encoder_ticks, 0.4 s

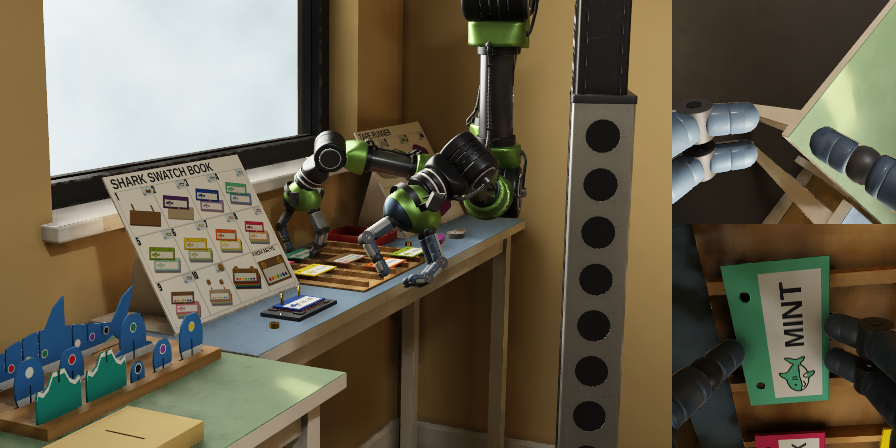R joints -16 1 101 -21 -68 -147, 522 -128 794, 0 0 -100, -97 25 0, 47, tips 0 -32 145, 12 32 147, -12 32 147. L joints 85 -13 125 44 -63 109, 198 641 908, 14 50 -85, 87 35 34, 27, tips 0 23 129, 12 -22 131, -12 -22 131. Torso joints 614. Base. Camera -15 2164 1270, 19 -97 -18, -98 -20 0
1862,2063,3196,1813,1275,371,47,0,-32,145,12,32,147,-12,32,147,3017,1898,3470,2543,1332,3290,27,0,23,129,12,-22,131,-12,-22,131,614,0,0,2048

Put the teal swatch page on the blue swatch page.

1863,2063,3192,1813,1280,372,37,0,-24,145,12,24,146,-12,24,146,3016,1899,3470,2542,1332,3291,28,0,23,130,12,-22,131,-12,-22,131,614,0,0,2048
